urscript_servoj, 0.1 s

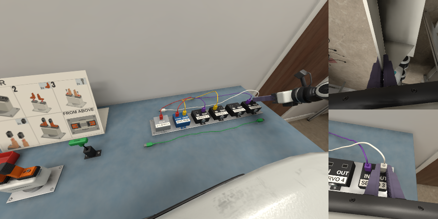R joints 104 110 -112 86 104 -39 -26, 412 -691 924, 70 -8 -71, -12 -99 0, 15. L joints 70 112 -118 69 125 -82 -141, 18 616 809, -21 -49 -85, 96 5 -27, 3. Torso joints 361. Base. Head -20 46. Camera 146 -27 1331, 65 -24 -72, -34 -94 0
servoj([1.8157, 1.9203, -1.9554, 1.5055, 1.8104, -0.6765, -0.4454]) # right
rq_move(225) # right
servoj([1.2170, 1.9529, -2.0675, 1.2039, 2.1869, -1.4379, -2.4675]) # left
rq_move(249) # left
set_torso([0.361])
set_base([0.000, 0.000, 0.0000])
set_head([-0.3511, 0.8003])

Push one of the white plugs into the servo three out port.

servoj([1.8174, 1.9153, -1.9749, 1.4982, 1.8210, -0.6607, -0.4550]) # right
rq_move(255) # right
servoj([1.2147, 1.9546, -2.0618, 1.2072, 2.1841, -1.4405, -2.4637]) # left
rq_move(254) # left
set_head([-0.3488, 0.7987])
